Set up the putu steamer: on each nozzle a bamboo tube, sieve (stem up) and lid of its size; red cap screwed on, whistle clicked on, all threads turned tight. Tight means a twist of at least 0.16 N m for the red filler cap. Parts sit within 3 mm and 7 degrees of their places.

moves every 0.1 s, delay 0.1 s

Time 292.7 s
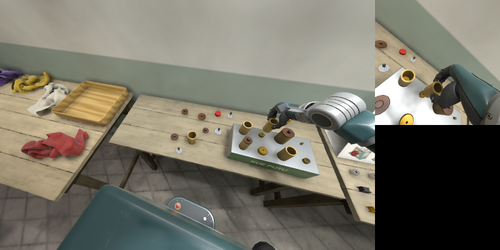C555 R591610327499600500517500598028t515526624i524569626m507569625r490543556l478542551e622560228

R498518500
R498514500
R498511499t501513497i499493498m499493498
R499510499t500504499i500498499m500498499
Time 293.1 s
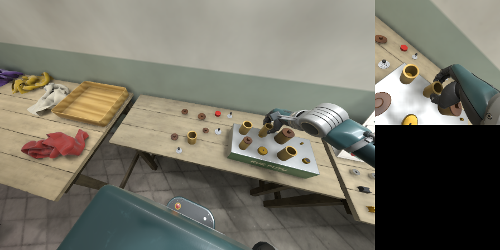C555 R591617327499600500517500598028t515526624i524569626m507569625r490543556l478542551e622562228

R499509499t500499500i500501500m500501500
R499506500t500499500i500501500m501502500
Rt500499500i500502500m500502500
Rt500498500i500503500m500502500
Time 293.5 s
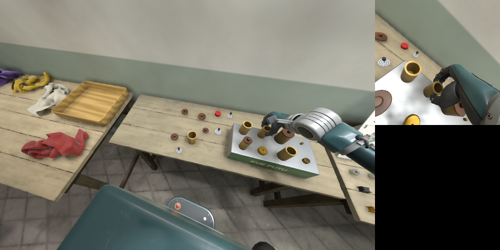C555 R591621327499600500517500598032t515523624i524570625m507570625r490543556l478542551e622563229

Rt500495500i500506500m500505500r500499501l500499501
Rt500492500i500506500m500506500r500499502
Rt500495500r500498506l500499504
Rr500499504
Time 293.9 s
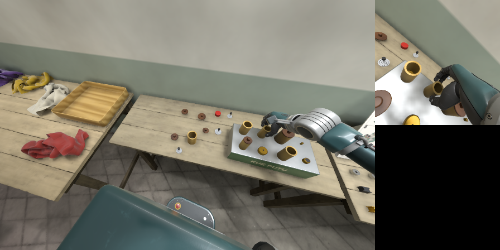C555 R591621327499600500517500598044t515517624i524576625m507576625r490542557l478541552e622563229

R498497499r500497505l501499506
R498485499r500498504e501492498
R495472500500498500500t500498500i500502500m500502500l501499504e501487500
R478468501500495500500t500493500i500508500m500508500l500500502
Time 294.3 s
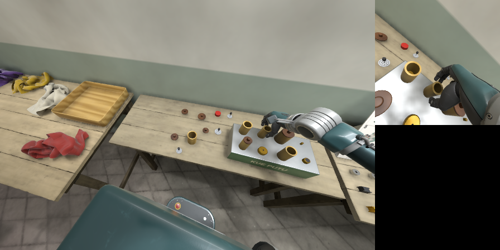C555 R590618327499600500517500598046t515516624i524577625m506577625r490539563l479539558e622561228

R459474501500492500500r500501501
R446484502500490500500r500501501l500500501
R441493502500490500500r500501501
R440501502500489500500r500501501
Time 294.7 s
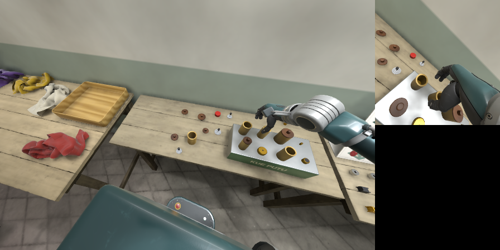C555 R577610328499600501508500600060t514510624i524585625m507585625r490540565l478539559e621560235

R440505502500488500500e489506536
R440508502500488500500e487507537
R440510502500488500500e484507539
R441514502500488500500
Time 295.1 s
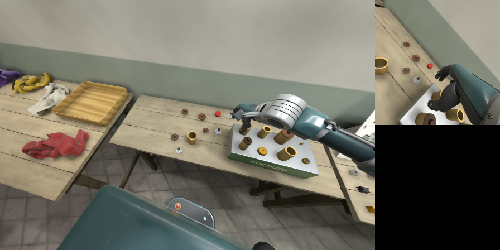C555 R553611329499600500491500600061t514509624i524585625m507585625r490540566l479539560e617563250

R443516502500488499500
R444519502500488500500
R445522502501489500500
R447526502501489500500
